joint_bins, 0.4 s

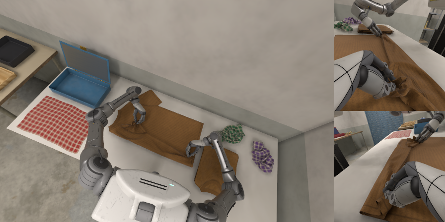R joints 31 41 -34 94 106 -98 -29, 444 -189 835, -69 0 -72, 0 100 0, 0, tips 19 53 130, 25 61 136, 6 59 135, -11 55 132. L joints 44 43 -41 68 112 -104 -51, 525 278 838, -67 0 -74, 5 100 -5, 1, tips 18 -45 133, 25 -61 135, 7 -63 136, -11 -57 131. Torso joints 755. Base. Camera 83 22 1982, 48 6 -87, 36 -92 14

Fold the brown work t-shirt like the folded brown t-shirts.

128 128 128 127 128 128 128 31 126 110 133 129 138 130 129 136 130 128 135 128 131 125 128 119 127 125 125 16 127 142 132 129 119 130 128 122 129 128 122 127 128 128 128 128
